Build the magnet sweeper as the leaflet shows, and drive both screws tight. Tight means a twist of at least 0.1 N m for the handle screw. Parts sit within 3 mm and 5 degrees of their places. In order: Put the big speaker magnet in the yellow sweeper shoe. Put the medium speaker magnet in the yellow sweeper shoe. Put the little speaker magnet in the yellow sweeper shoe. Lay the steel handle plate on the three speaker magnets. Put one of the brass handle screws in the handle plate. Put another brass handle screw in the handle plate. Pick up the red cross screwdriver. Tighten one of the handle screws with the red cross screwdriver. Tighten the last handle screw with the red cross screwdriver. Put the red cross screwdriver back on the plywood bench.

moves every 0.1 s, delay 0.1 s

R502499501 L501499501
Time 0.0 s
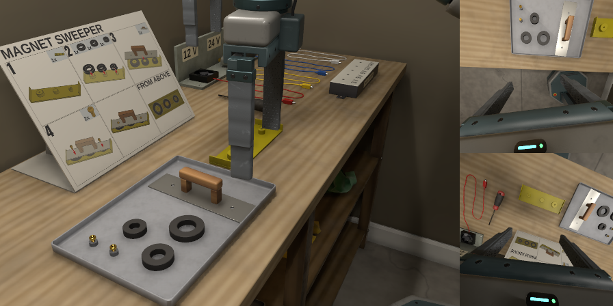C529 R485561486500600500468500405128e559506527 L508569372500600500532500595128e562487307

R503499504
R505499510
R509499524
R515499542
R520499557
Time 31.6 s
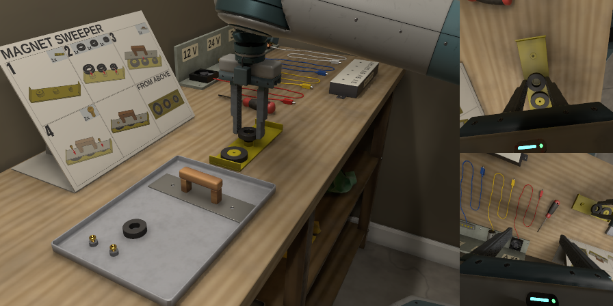C529 R508560553500600500468500405128e590510570 L510614475500600500588500452048e511523393

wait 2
L501499498
L500500497
hold
L500499497
hold
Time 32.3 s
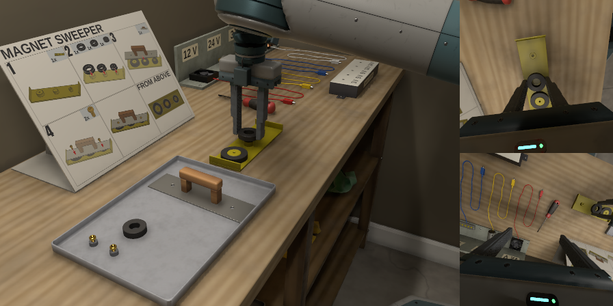C529 R508560553500600500468500405128e590510570 L510614474500600500588500452048e511523392

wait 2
L501499499
L501500499
L501502499
L501503499
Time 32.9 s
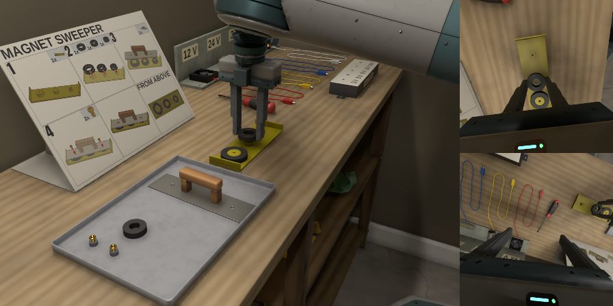C529 R508560553500600500468500405128e590510570 L509614474500600500588500452048e511523392

L501504499
L501505499
L501506498
L501507498
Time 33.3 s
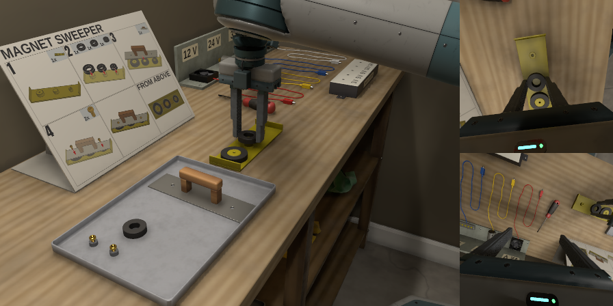C529 R508560553500600500468500405128e590510570 L510616474500600500588500452048e510524392

L501507499
L501506499
L501506499
hold
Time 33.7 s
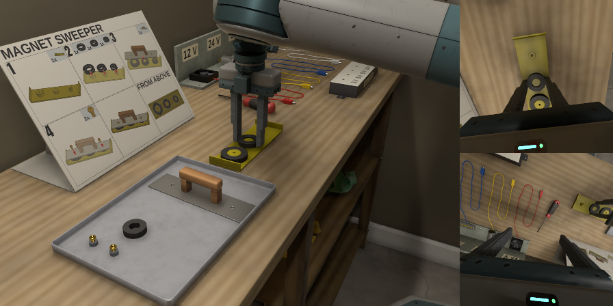C529 R508560553500600500468500405128e590510570 L510618474500600500588500452048e510525393

hold
hold
L501501499500500500512
hold
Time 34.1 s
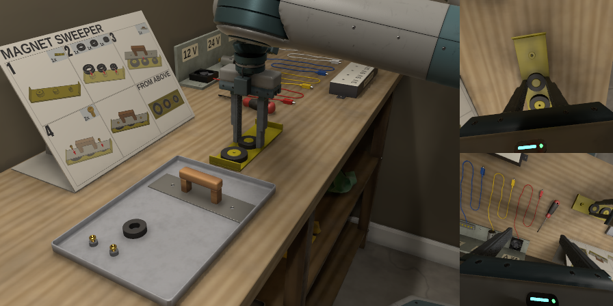C529 R508560553500600500468500405128e590510570 L510619474500600500588500452051e510526393

hold
hold
L501495499
L501489499
L499477497
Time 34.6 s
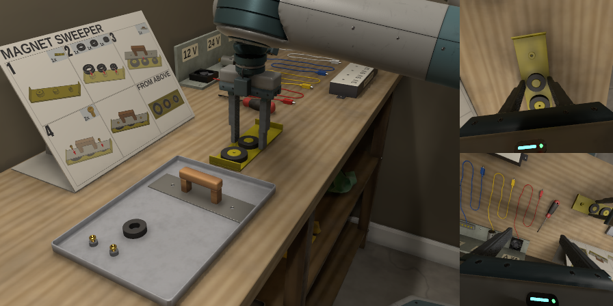C529 R508560553500600500468500405128e590510570 L510619474500600500588500452060e510526393

L496464492e503481490
L488458480e503478478
L479461465e502481464
L469471450e501489450
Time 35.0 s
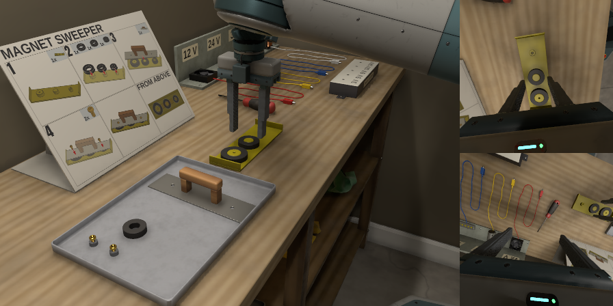C529 R508560553500600500468500405128e590510570 L508610472500600500588500452060e511521389

L462483438e500498442
L458492431500501500492e501505438
L456497427e503508439
L456498426e505511441
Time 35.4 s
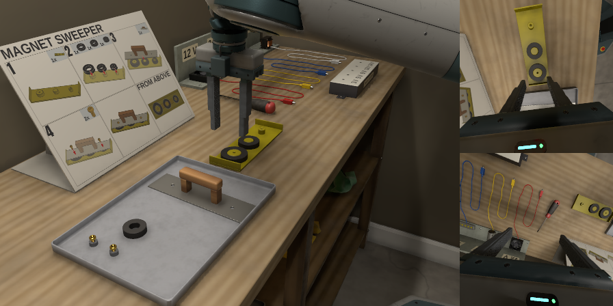C529 R508560553500600500468500405128e590510570 L497603454500600500587500452052e511518371

L456499427500500500500e507510446
L456499427e509510449
L455500427e510511454
L455500427e510511459
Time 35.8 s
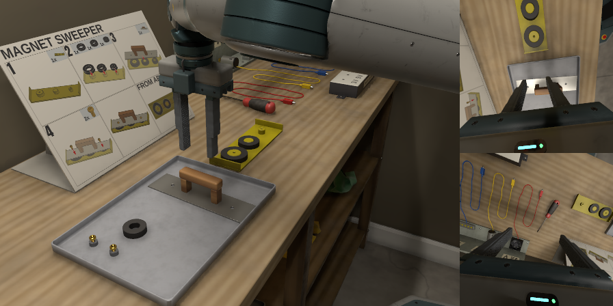C529 R508560553500600500468500405128e590510570 L482603431500600501587500451052e513521352

L455500427e510512463
L458505431e508513470
L463512438e506515477
L472518452
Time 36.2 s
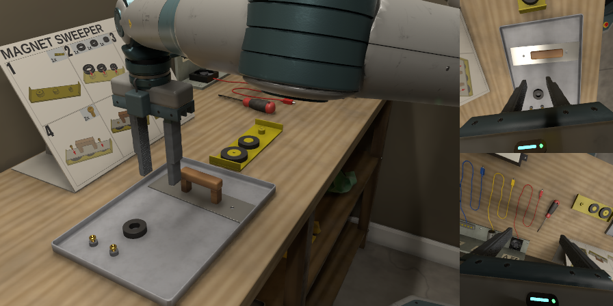C529 R508560553500600500468500405128e590510570 L467603407501600501587500451052e517524338

L482520469
L491517484
L497512493
L500507498
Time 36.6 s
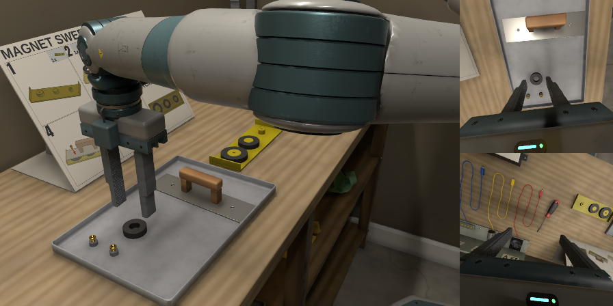C529 R508560552500600500468500405128e590510570 L459609395500600501587500451052e518529333

hold
hold
hold
hold
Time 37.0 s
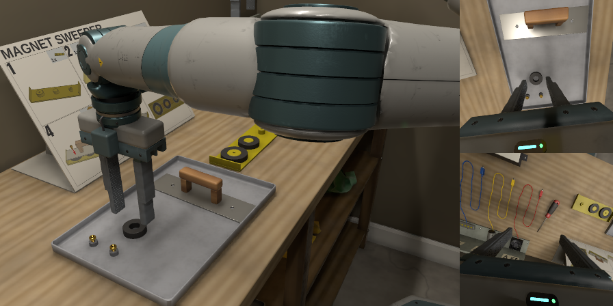C529 R508560553500600500468500405128e590510570 L459611394500600500587500451052e518530333

hold
hold
L502498502
hold
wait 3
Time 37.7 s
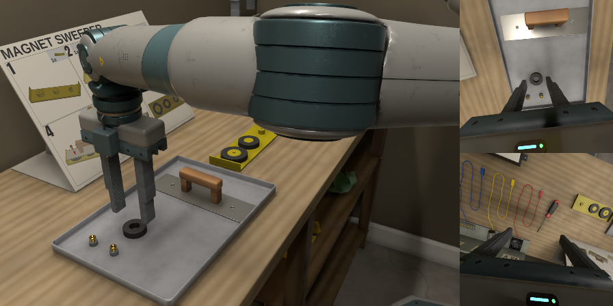C529 R508560553500600500468500405128e590510570 L459611395500600500587500451052e518530333

L501503500
L500508500
L500516500
L500521500
L501519500
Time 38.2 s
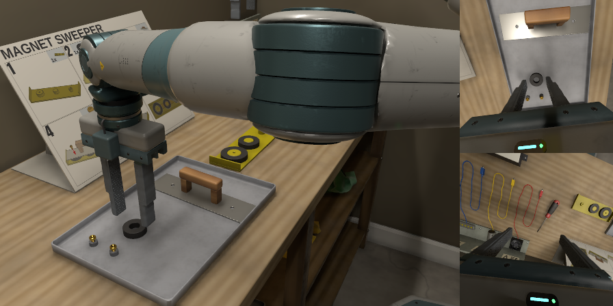C529 R508560553500600500468500405128e590510570 L459613395500600500587500451052e518531334

L501513500
hold
hold
hold
